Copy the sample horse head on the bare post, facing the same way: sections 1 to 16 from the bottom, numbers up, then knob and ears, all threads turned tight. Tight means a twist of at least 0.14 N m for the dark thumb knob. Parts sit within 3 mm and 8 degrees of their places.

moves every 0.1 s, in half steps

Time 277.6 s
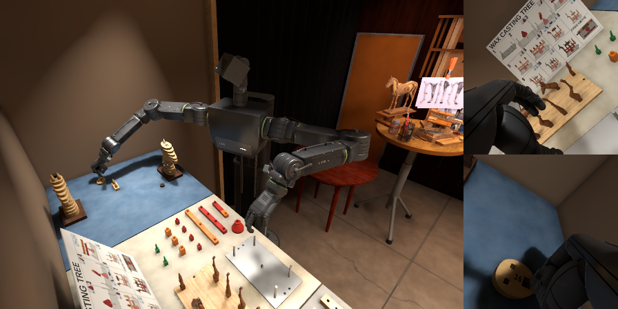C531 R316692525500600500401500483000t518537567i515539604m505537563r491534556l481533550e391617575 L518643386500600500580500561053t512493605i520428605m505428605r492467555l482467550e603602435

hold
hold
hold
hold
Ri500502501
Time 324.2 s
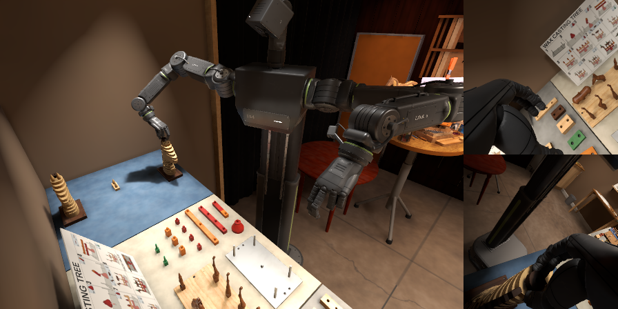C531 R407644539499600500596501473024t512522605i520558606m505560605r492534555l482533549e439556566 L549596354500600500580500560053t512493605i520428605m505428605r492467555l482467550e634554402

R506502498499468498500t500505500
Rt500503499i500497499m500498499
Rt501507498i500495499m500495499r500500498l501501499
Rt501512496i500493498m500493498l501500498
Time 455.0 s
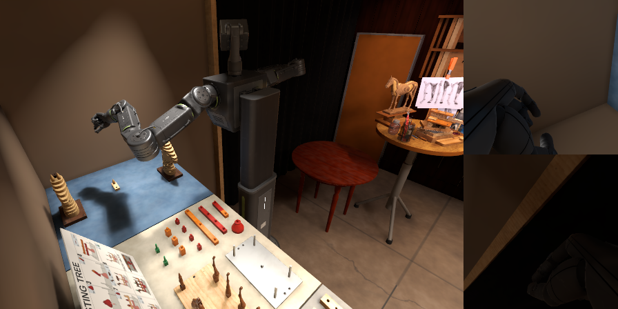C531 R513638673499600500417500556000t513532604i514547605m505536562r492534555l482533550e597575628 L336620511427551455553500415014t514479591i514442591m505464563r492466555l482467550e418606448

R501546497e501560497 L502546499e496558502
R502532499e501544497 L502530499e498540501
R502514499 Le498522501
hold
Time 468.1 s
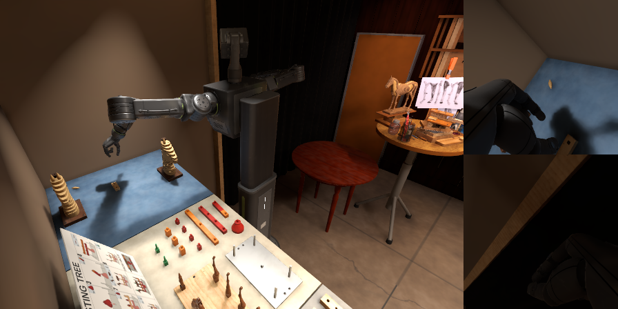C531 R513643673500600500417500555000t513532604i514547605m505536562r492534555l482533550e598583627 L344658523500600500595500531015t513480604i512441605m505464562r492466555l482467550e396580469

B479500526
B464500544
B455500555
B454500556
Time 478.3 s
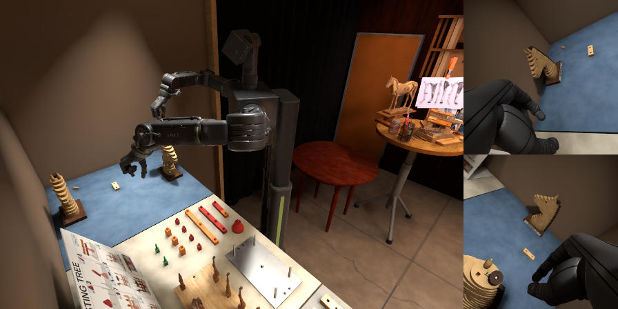C531 R404621546500600500427500431000t513532604i514547605m505536562r492534555l482533550e461587627 L418621422499600500597501476015t513480604i512441605m505464562r492466555l482467550e507566389

B511484562
L499500503 B512482570
B513481574
B513481575
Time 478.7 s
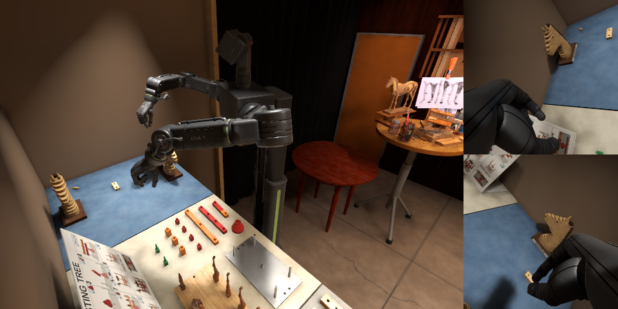C531 R393621527501600500443500418000t513532604i514547605m505536562r492534555l482533550e435587618 L431621408499600500600501496015t513480604i512441605m505464562r492466555l482467550e526566393

B513483571
B511485563
B509487551
B506490536
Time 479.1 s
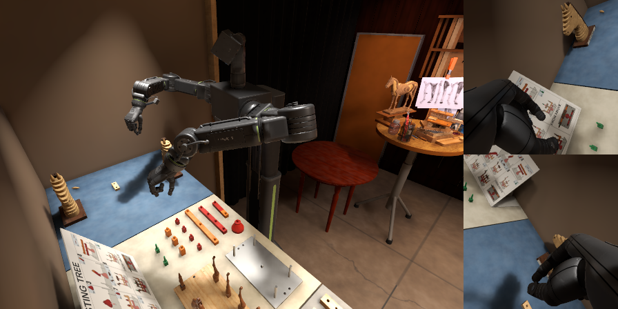C531 R388621509501600500457500410000t513532604i514547605m505536562r492534555l482533550e412587604 L446622398500600500599500512015t513480604i512441605m505464562r492466555l482467550e542566400

B503495520
B501497510
B500496515
B501491529
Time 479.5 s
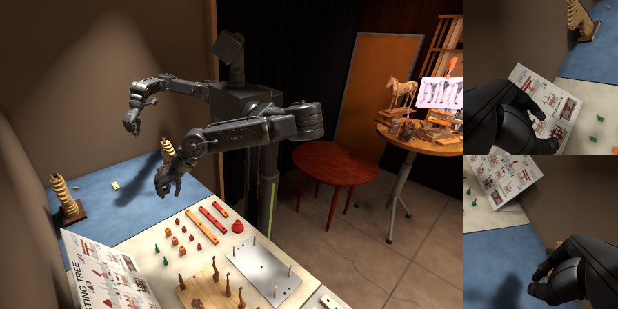C531 R388621504500600500462500408000t513532604i514547605m505536562r492534555l482533550e407587600 L451621396499600500598501517015t513480604i512441605m505464562r492466555l482467550e547566403

B501487544
B502482557
B502480567
B503478573
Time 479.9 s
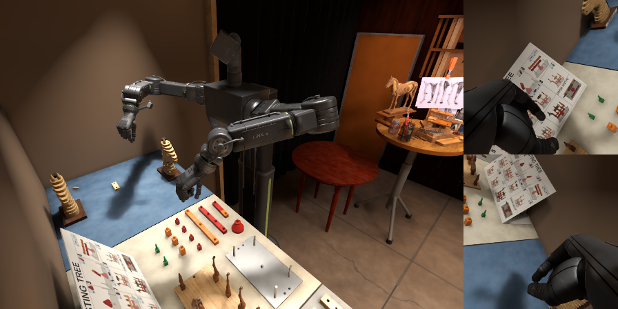C531 R388621488501600500478500403000t513532604i514547605m505536562r492534555l482533550e392587588 L469621393500600500594500534015t513480604i512441605m505464562r492466555l482467550e561566414

B503477575
B503477574
B502479569
B502482560
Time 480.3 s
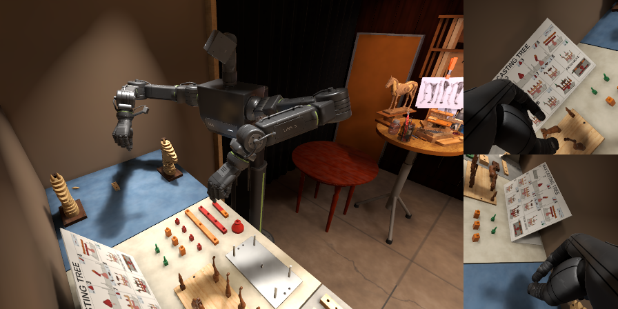C531 R393621470501600500498500400000t513532604i514547605m505536562r492534555l482533550e376587568 L491621393500600500585501552015t513480604i512441605m505464562r492466555l482467550e578566433

B502486549
B501490535
B500495519
hold
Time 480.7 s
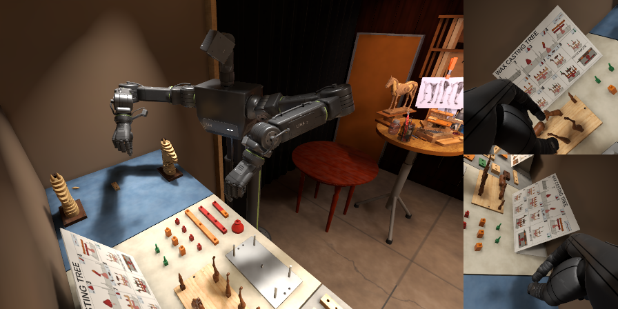C531 R396621462501600500507500400000t513532604i514547605m505536562r492534555l482533550e370587556 L501621394500600499580501559015t513480604i512441605m505464562r492466555l482467550e585566444

hold
hold
hold
hold
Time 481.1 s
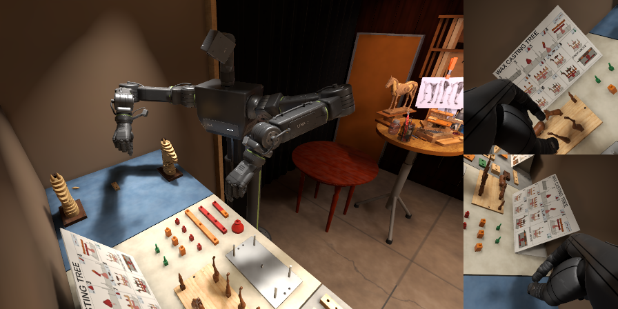C531 R396621462500600500507500400000t513532604i514547605m505536562r492534555l482533550e370587556 L501621394500600499581501559015t513480604i512441605m505464562r492466555l482467550e585566444

hold
R501508502e499510498 L502508504e497508499
R502522504e499524498 L502522504e497522499
R501540502e499542498 L501540502e497540499
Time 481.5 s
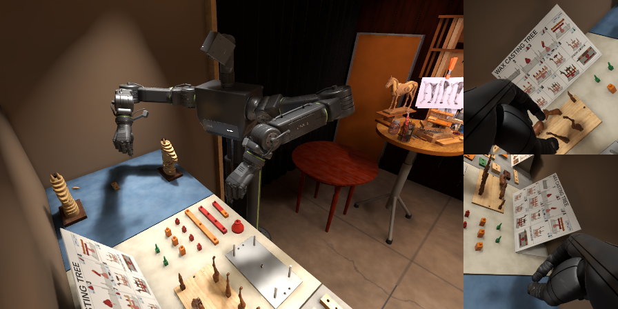C531 R396623462500600500507500400000t513532604i514547605m505536562r492534555l482533550e370588556 L501624394500600499581501559015t513480604i512441605m505464562r492466555l482467550e585567444

R501556502e499554498 L501556502e497552497
R501568502e499560498 L501566502e497558497
R501568502e499562498 L501568502e497560497
R502564504e500562500 L501564502e497560497
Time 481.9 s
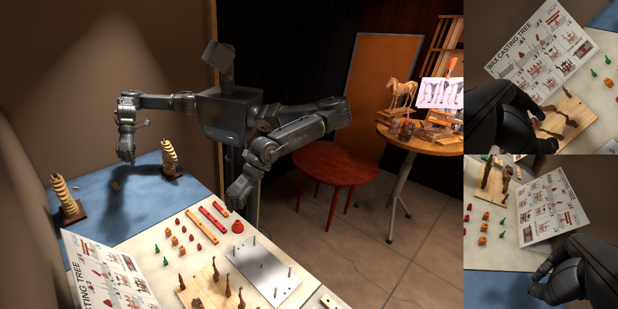C531 R396634462500600500507500400000t513532604i514547605m505536562r492534555l482533550e370598556 L501634394500600500581500559015t513480604i512441605m505464562r492466555l482467550e585576443

R502560504e499560498 L501560502e497560499
R501558502e499560498 L501556502e497558499
R501558502e499560498 L502558504e497558499
R501556502e499560498 L501556502e497558499
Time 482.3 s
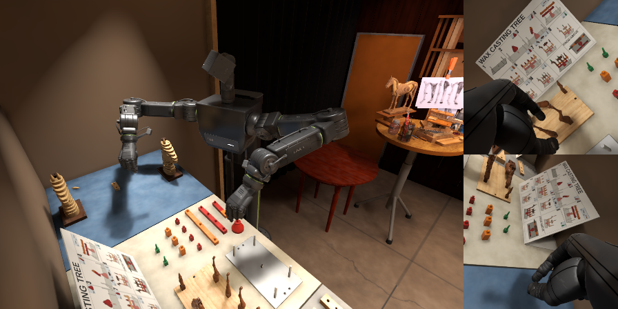C531 R396644462500600500507500400000t513532604i514547605m505536562r492534555l482533550e370607556 L501644394500600500581500559015t513480604i512441605m505464562r492466555l482467550e585586443

R501550502e501558497 L501550502e500558500
R501538502e500548496 L501536502e500550500
L502520504
hold
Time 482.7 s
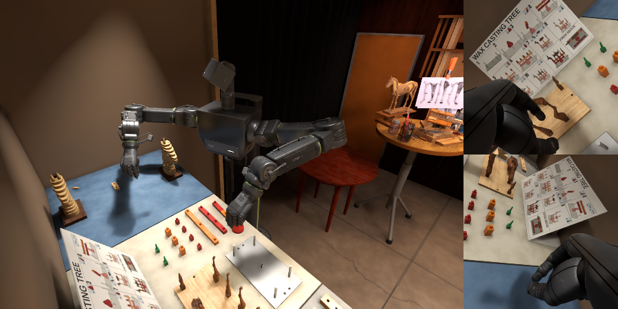C531 R396650462500600500507500400000t513532604i514547605m505536562r492534555l482533550e370616556 L501650394500600499581501559015t513480604i512441605m505464562r492466555l482467550e585594444

hold
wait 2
Ri500501500
Rt500495501i499507501
Rt499481503i498522503
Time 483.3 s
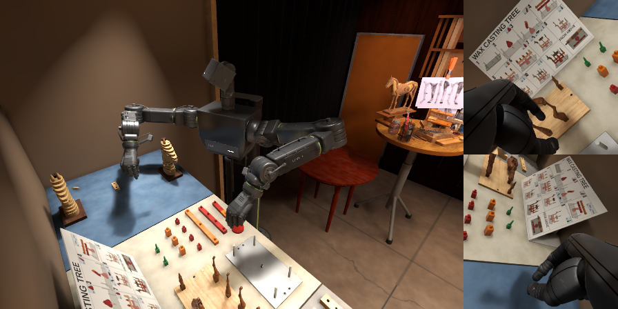C531 R396650462500600500507500400001t513530605i513551606m505536562r492534555l482533550e370616556 L501650394500600499581501559015t513480604i512441605m505464562r492466555l482467550e585595444

Rt500470501i499529501
Rt501469499i499527499
Rt501475497i501517497
Rt500484497i500516496
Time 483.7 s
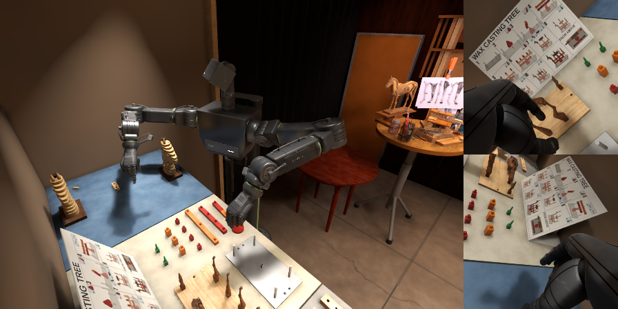C531 R396650462500600500507500400050t513495605i512579607m505536562r492534555l482533550e370616556 L501650394500600499581501559015t513480604i512441605m505464562r492466555l482467550e585595444

hold
hold
hold
R471498515499500507500t500503501i500497501
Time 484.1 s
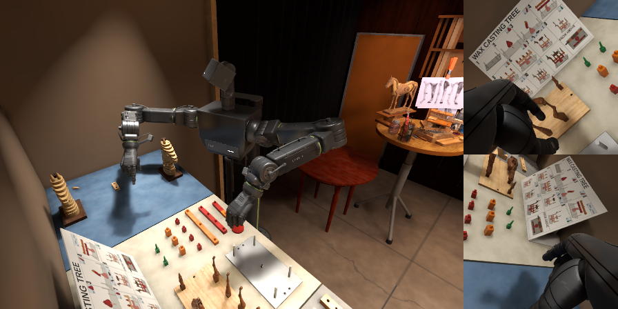C531 R396650462500600500507500400058t513490603i512586605m505536562r492534555l482533550e370616556 L501650394500600499581501559015t513480604i512441605m505464562r492466555l482467550e585595444

R438498529499502513500t500508500i500491495
R393498546499504522500t500511496i500488491
R366498558499504529500t500512490i500490487
R347500564499504533500t500511487i501491490
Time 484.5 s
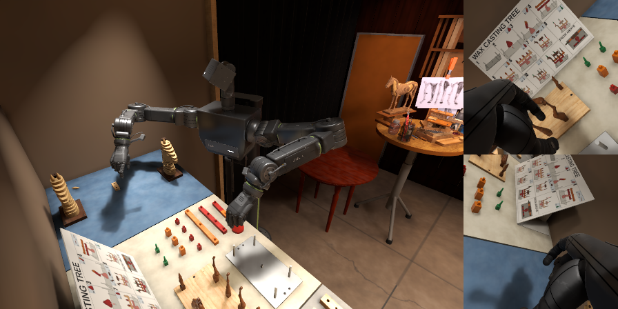C531 R379649469488599499505500400037t513504598i513571595m505536562r492534555l482533550e371617564 L501650394500600500581501559015t513480604i512441605m505464562r492466555l482467550e585595444

R339500567498506536500t500511490i501490495
R338500568498506536500t501512495i501490498
R338500568501506537500t501511498i500494499
R338500570501506537500t500502499i500499499
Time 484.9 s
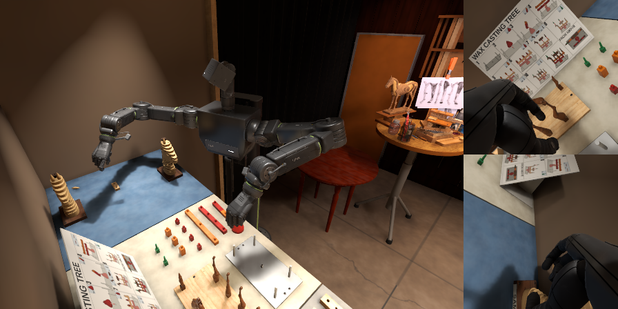C531 R352650479470595499502500400019t514517591i514561592m505536562r492534555l482533550e373619575 L501650394500600499581501559015t513480604i512441605m505464562r492466555l482467550e585595444

R339500567501506537500t500502499i501497499m500500499r500500499l501500499
R338500568501506537500i500498500m499500500r500500501l501500500
R338502568501506537500t500502500
R339502567501504537500t501500500i500499500r500500501
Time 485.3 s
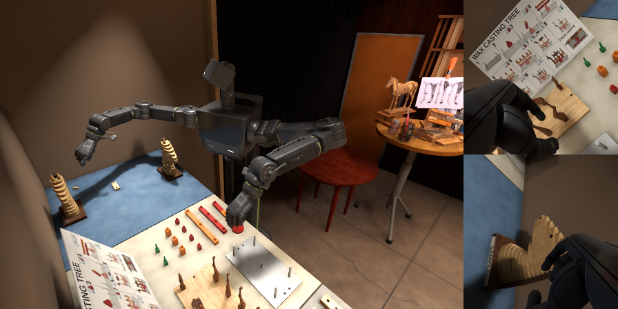C531 R325650490452588500499500400017t513518590i514559591m505536562r492534556l482533550e375619580 L501650394500600499581501559015t513480604i512441605m505464562r492466555l482467550e585595444

R343506566501504537500t501503499i501496499m501500499r500500499l500500499
R354520561502504534500t500501500i500499500m501500500r500500499l500499500
R369540554500506530500t500503499i500497499m500500499r500500499l500500499
R389574546500506526500t500500501i500502501m500500501r500500501l500500501
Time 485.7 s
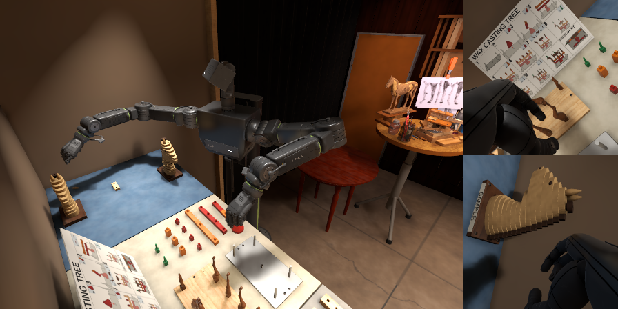C531 R301653499438578502497500400014t514520590i514557591m505536562r492534555l482533549e375620579 L501650394500600499581501559015t513480604i512441605m505464562r492466555l482467550e585595444

R409606537501504522500i500502501e491514473 Le497500499
R430636530502502519500
R445650524500502515500
R464640518500502511500
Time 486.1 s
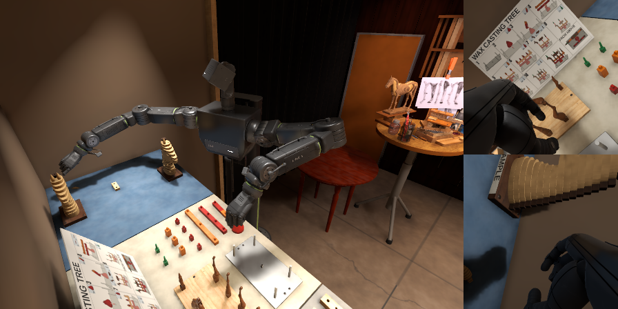C531 R289675504431572503496500400015t514520591i514559592m505536563r492534556l482533550e373624574 L501650394500600499581501559015t513480604i512441605m505464562r492466555l482467550e585595444

R479616511
R492574506
R499538503
hold
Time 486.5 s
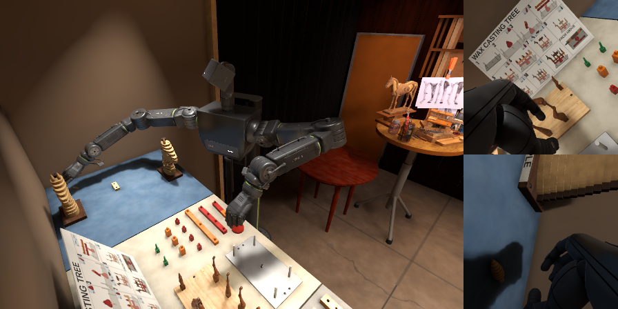C531 R286687505429571503495500400015t514520591i514559592m505536563r492534556l482533550e372628569 L501650394500600499581500559015t513480604i512441605m505464562r492466555l482467550e585595444

R503502501
hold
hold
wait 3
R506496498
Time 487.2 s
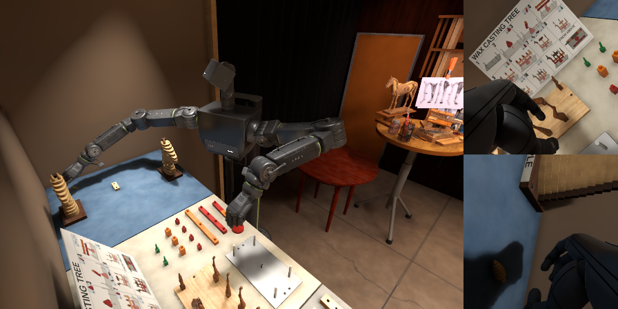C531 R286687505429571503495500400015t514520591i514559592m505536563r492534556l482533550e372629569 L501650394500600499581500559015t513480604i512441605m505464562r492466555l482467550e585595444

hold
hold
hold
hold
R505520507500498500500
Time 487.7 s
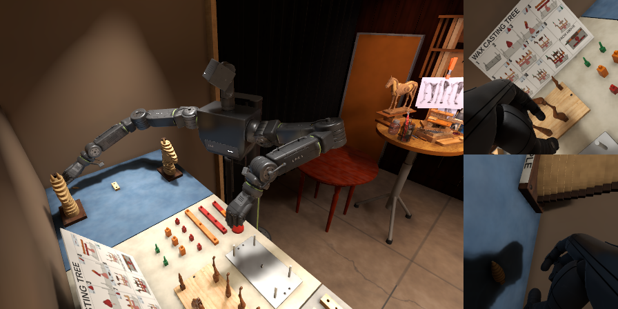C531 R287687504429571503495500400015t514520591i514559592m505536563r492534556l482533550e372628569 L501650394500600499581500559015t513480604i512441605m505464562r492466555l482467550e585595444

R508542509
R507558512
R506556508501498502500
R504538505
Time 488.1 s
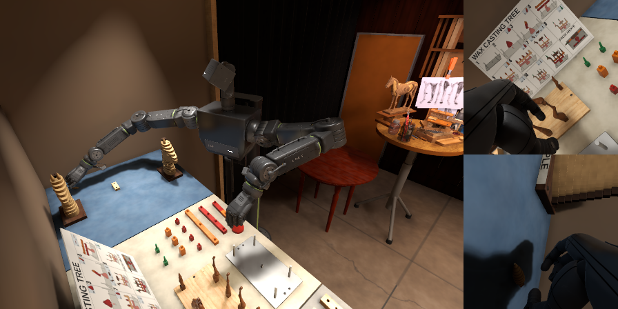C531 R287695506429571503496500400015t514520591i514559592m505536563r492534556l482533550e372632568 L501650394500600499581501559015t513480604i512441605m505464562r492466555l482467550e585595444

hold
hold
hold
hold
R503500501
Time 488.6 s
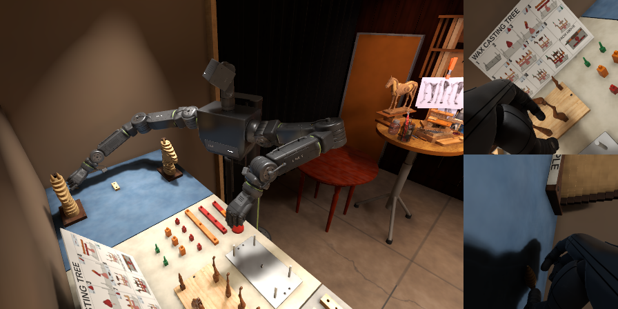C531 R288697506429570502497500400015t514520591i514559592m505536563r492534556l482533550e372634568 L501650394500600499581501559015t513480604i512441605m505464562r492466555l482467550e585595444

R503504501499500498500
R503506501
R501508502
R501508502
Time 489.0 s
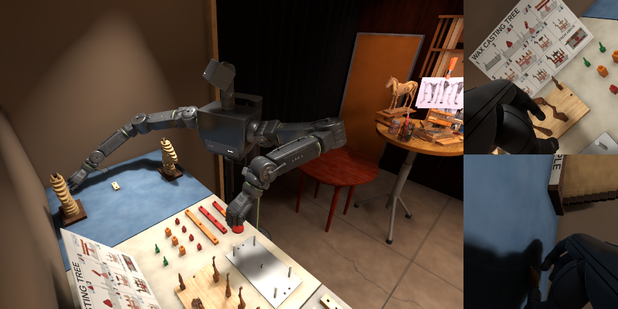C531 R288698506430571502497500400015t514520591i514559592m505536563r492534556l482533550e373635567 L501650394500600499581500559015t513480604i512441605m505464562r492466555l482467550e585595444

R501508502
R503506501
R503506501
R503506501
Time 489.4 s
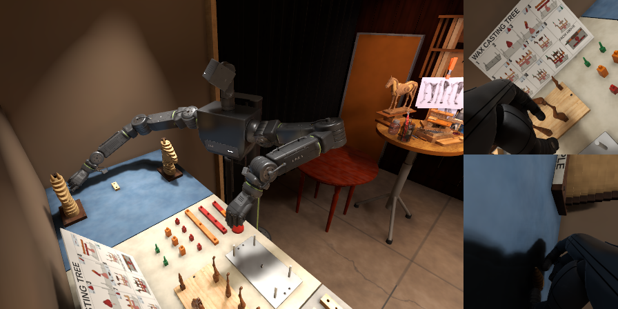C531 R288700506430571502497500400015t514520591i514559592m505536563r492534556l482533550e373636567 L501650394500600499581500559015t513480604i512441605m505464562r492466555l482467550e585595444

R503508501
hold
R503498501
hold
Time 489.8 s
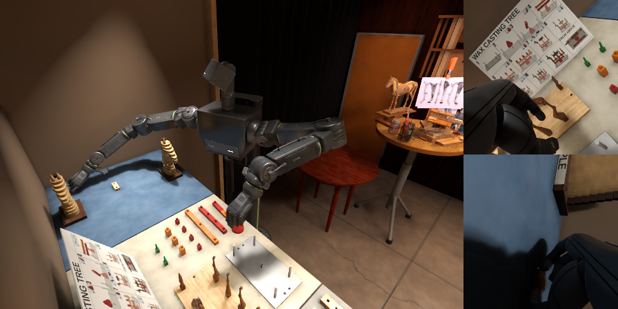C531 R288700506430571502497500400015t514520591i514559592m505536563r492534556l482533550e373636567 L501650394500600499581501559015t513480604i512441605m505464562r492466555l482467550e585595444

hold
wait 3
R502498499t501502500i500498500
R500498500t501505500i501495500
hold
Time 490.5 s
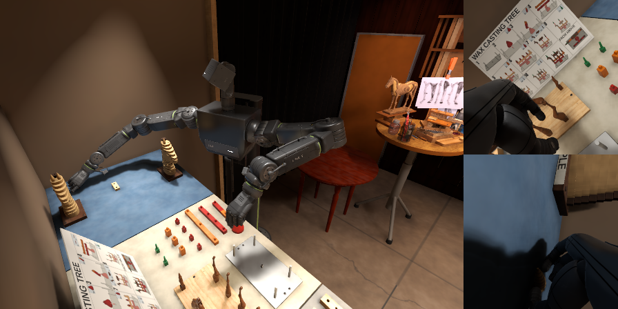C531 R288700506430571502497500400011t514522591i515556592m505536563r492534556l482533550e373636567 L501650394500600499581501559015t513480604i512441605m505464562r492466555l482467550e585595444

R500500500i500495500
Rt500502500i500495500
Ri500495500
Rt500502500i500495500
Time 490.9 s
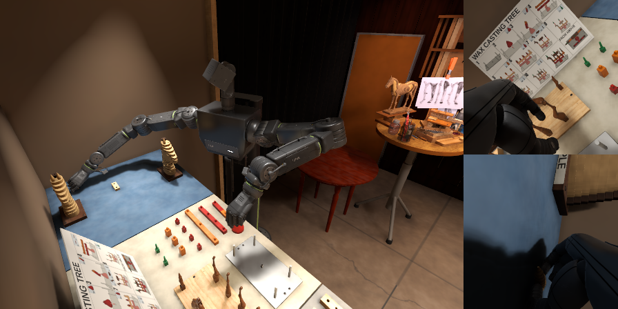C531 R287700506430571502497500400006t514525591i515551592m505536563r492534556l482533550e373636566 L501650394500600499581501559015t513480604i512441605m505464562r492466555l482467550e585595444

Rt500503500i500495500
Ri501495500
Rt500500499i500498499r500500499l500500499
Rt501503498i501496497m500500498r500500498l500500498
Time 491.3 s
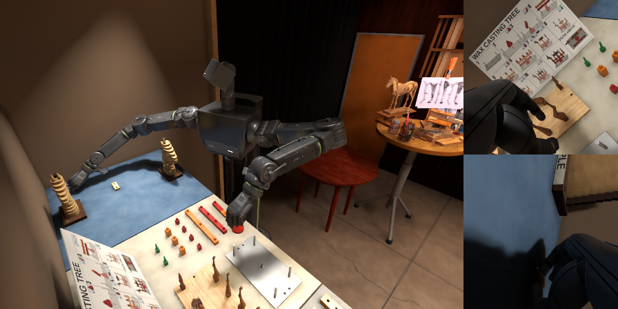C531 R288700506430571502497500400004t514526591i515549592m505536563r492534556l482533550e373636566 L501650394500600499581501559015t513480604i512441605m505464562r492466555l482467550e585595444

Rm500500497r500500497
Rt501505498i501495498l501500498
Rm500500497r500500498l501500498
Rm500500497r500500498
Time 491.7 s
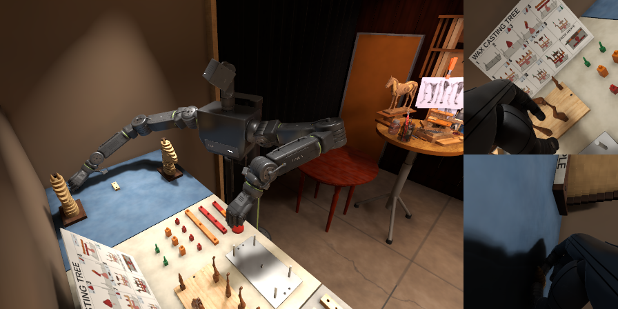C531 R287700506430571502497500400003t515527590i515549592m505536559r492534553l483533547e373636566 L501650394500600499581501559015t513480604i512441605m505464562r492466555l482467550e585595444

Rr500500498l500500498
Rm500500497r500500498l500500498
R501502502
Rm500500498r500501498l500501498
hold
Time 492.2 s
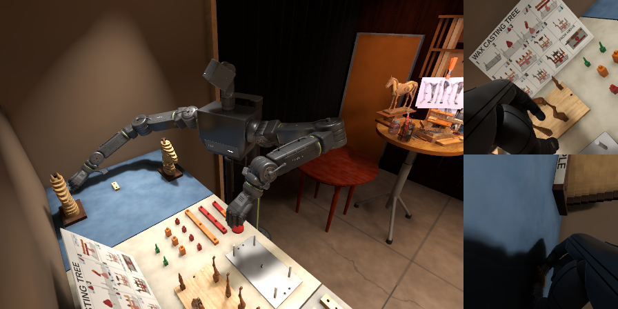C531 R287700506430571502497500400003t515527590i515549592m505536555r492534549l482534544e373637566 L501650394500600499581501559015t513480604i512441605m505464562r492466555l482467550e585595444

R501500502
hold
Rm500501499r499501499l500501499
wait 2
R501498502
R501492502
R501486502
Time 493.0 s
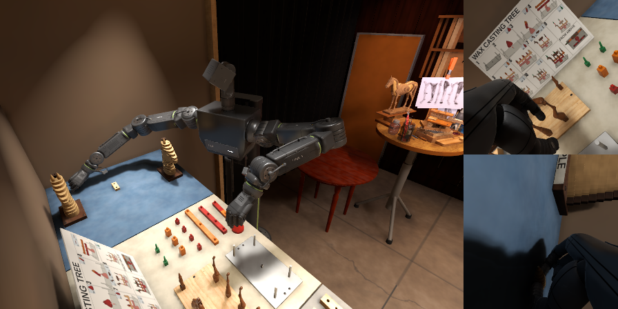C531 R287700506430571502497500400004t515527590i515549592m505537554r491535548l482535543e373636566 L501650394500600499581501559015t513480604i512441605m505464562r492466555l482467550e585595444

R501478502t500502499i501497498m500500501l500500501
R503470501t500502500i500497499r500500501l500499501
R503464501m500500502r500500502l500499502
R503458501
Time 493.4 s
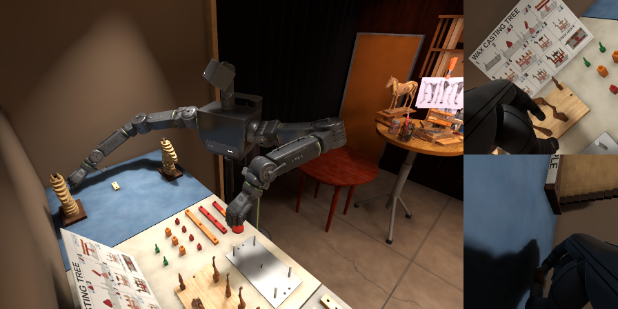C531 R287696506430571502497500400004t515526591i515549592m505537555r491535549l482534545e372634568 L501650394500600499581500559015t513480604i512441605m505464562r492466555l482467550e585595444

R503456501m500499502l501500501
R503466501
hold
hold
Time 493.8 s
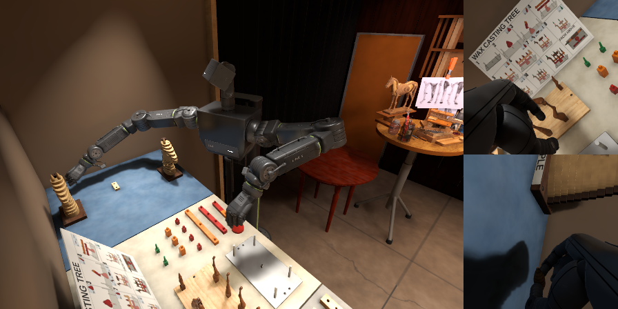C531 R287691506430571502497500400004t515526591i515549592m506536557r491535550l482534545e372631570 L501650394500600499581501559015t513480604i512441605m505464562r492466555l482467550e585595444

hold
hold
R507466497498506496500
R514438492499514492500
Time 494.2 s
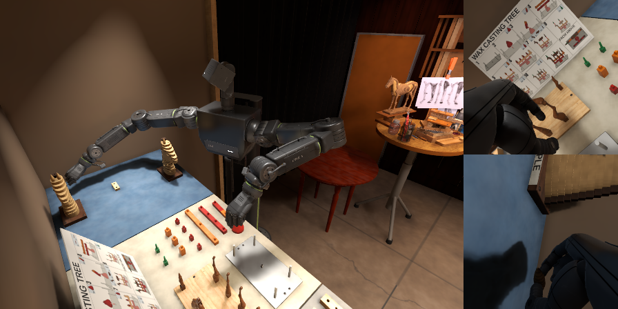C531 R288689506430572503496500400004t515526591i515549592m506536557r491535550l482534545e372630570 L501650394500600499581500559015t513480604i512441605m505464562r492466555l482467550e585595444

R526418484499528483500
R537420475496544476500
R551442467492564466500
R560464457485582461500
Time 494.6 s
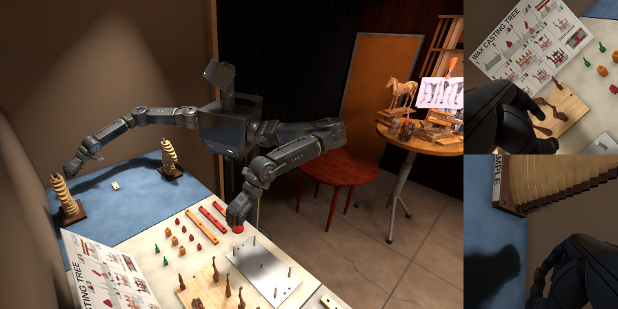C531 R294678502444581517471500404004t515526591i515549592m506536557r491535550l482534545e372625572 L501650394500600499581501559015t513480604i512441605m505464562r492466555l482467550e585595444

R568482451477594458500
R572490449471600458500t500503498i501497498e490494452
R576492450463600459500t500505498i501495498m500501499e491494454
R580494453458602464500r500500499l500500499e493496459
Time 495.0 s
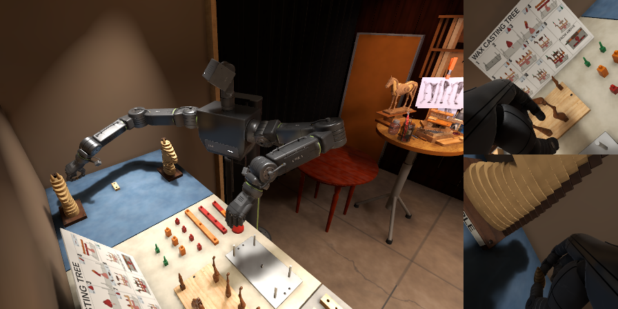C531 R307677494477595523425499433004t514526590i515548592m506537556r491535550l482534545e371624565 L501650394500600499581500559015t513480604i512441605m505464562r492466555l482467550e585595444

R582496454453602468500m500501498e495498467
R585500455450602476500i501495497r500500498
R585502455447600484500
R586500456446598491500m500500499
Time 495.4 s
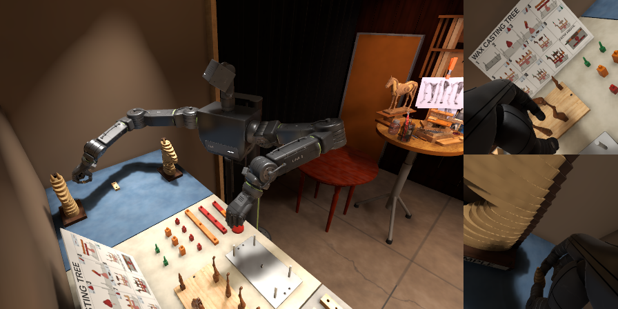C531 R321677486498600502401498485004t514526590i516548592m506538555r491535549l482534544e370624561 L501650394500600500581500559015t513480604i512441605m505464562r492466555l482467550e585595444

R577500462452586495500
R563502470461570500500
R542502482474544500500e498498479
Re499498487
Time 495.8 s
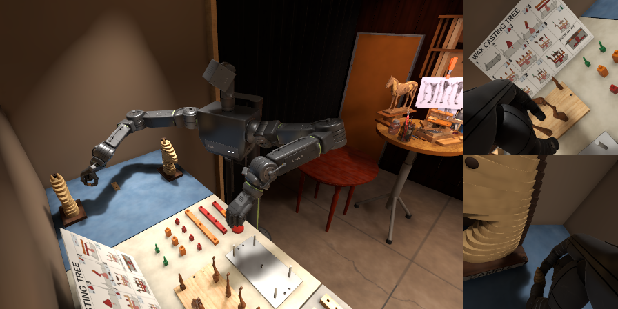C531 R330677481495598481402499522004t514526590i516548592m506537554r491535549l482534544e370625558 L501650394500600499581501559015t513480604i512441605m505464562r492466555l482467550e585595444

Rt501504499
Rt501503499i500497498m500500501
Rm500500502r500500501l500500501
hold
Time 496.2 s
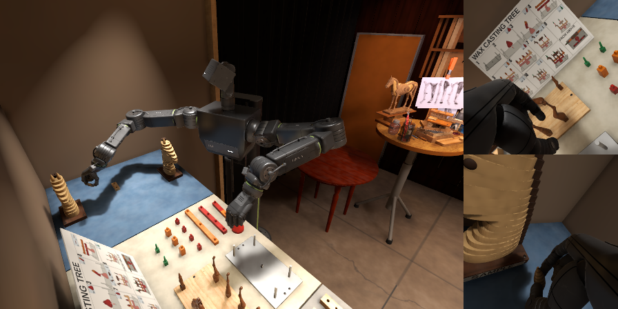C531 R330677480495598480403500524004t515526591i515548592m506537555r491535549l482534545e370625558 L501650394500600499581501559015t513480604i512441605m505464562r492466555l482467550e585595444

Rr500500502
hold
R501500502
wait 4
R501490502e500490496 L501488502e497488499
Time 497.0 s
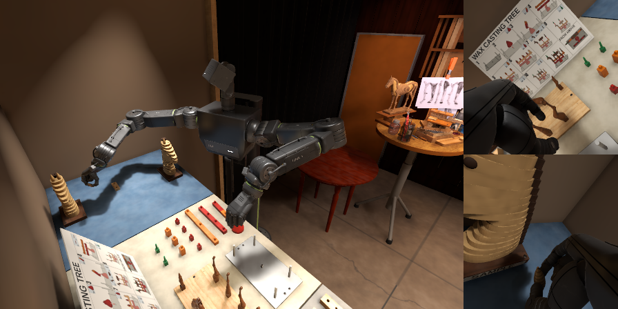C531 R330677480495598481403500523004t515526590i515548592m506537556r491535551l482534545e370625558 L501650394500600499581501559015t513480604i512441605m505464562r492466555l482467550e585595444

R501472502e500474496 L501472502e497472499
R501452502e500458496 L501452502e497456499
R502438504e499448498 L503440503e498446501
R503438503e499446498 L503438503e498444501
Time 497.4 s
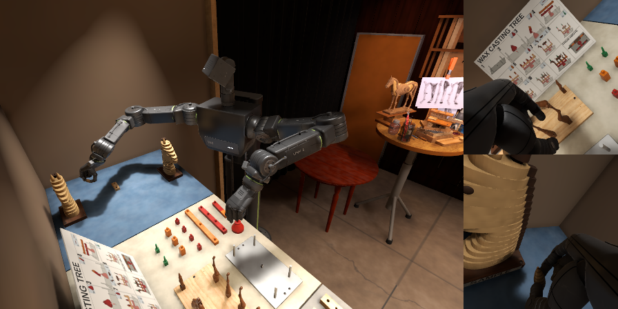C531 R330670481495598481403500523004t515526590i515548592m506537556r491535551l482534545e370619558 L501643394500600499581501559015t513480604i512441605m505464562r492466555l482467550e585589444

R503442501e500448496 L503442501e497446499
R503450501e500450496 L501450502e497448497
R501466502e499458494 L501466502e496456495
hold
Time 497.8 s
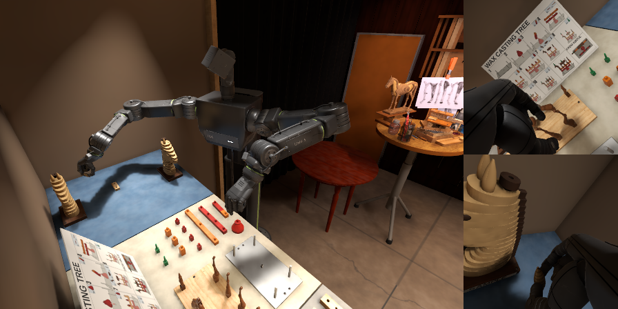C531 R330662481495598481403500523004t515526590i515548592m506537556r491535551l482534545e370611558 L501635394500600499581500559015t513480604i512441605m505464562r492466555l482467550e585581444

hold
hold
hold
B499501498
B491507487
